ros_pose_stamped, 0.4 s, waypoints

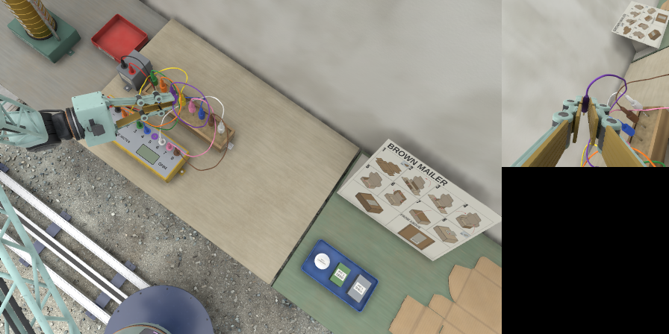R 700 395 297, 84 -52 -17, -40 -38 -83, 11. Camera 419 0 1282, 26 8 -96, 58 -81 9
pose: {position: {x: 0.7000, y: 0.3947, z: 0.2966}, orientation: {x: -0.543, y: 0.538, z: -0.629, w: 0.144}}
gripper: {position: 0.0114}

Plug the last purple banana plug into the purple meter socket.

pose: {position: {x: 0.6046, y: 0.4141, z: 0.2816}, orientation: {x: -0.737, y: 0.292, z: -0.605, w: 0.074}}
gripper: {position: 0.0000}
